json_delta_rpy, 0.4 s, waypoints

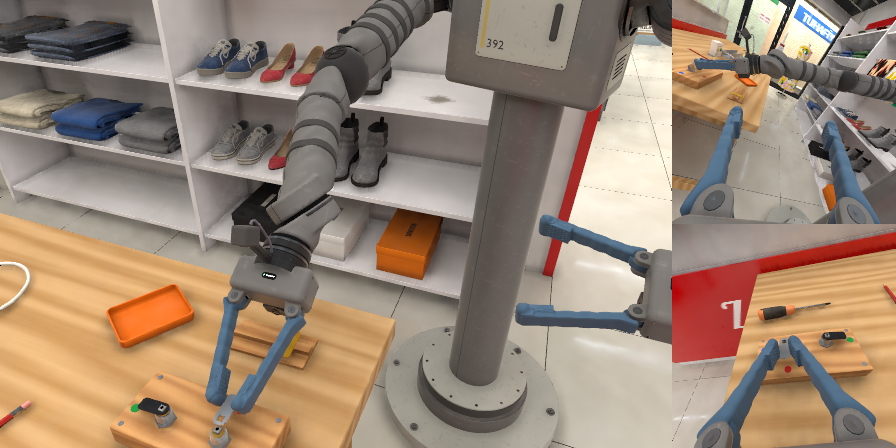R 878 31 69, 84 30 -46, 33 -94 0, 15. L 543 234 145, 21 -98 -7, -92 -22 32, 124. Camera 1078 357 538, -64 -54 -55, -64 77 -1

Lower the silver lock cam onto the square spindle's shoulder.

{"right": {"position": {"x": 7.6, "y": 3.1, "z": -4.8}, "rotation": {"roll": 0.1, "pitch": 0.0, "yaw": 0.1}, "grip": 0.07}, "left": {"position": {"x": 0.0, "y": 0.0, "z": 0.1}}}
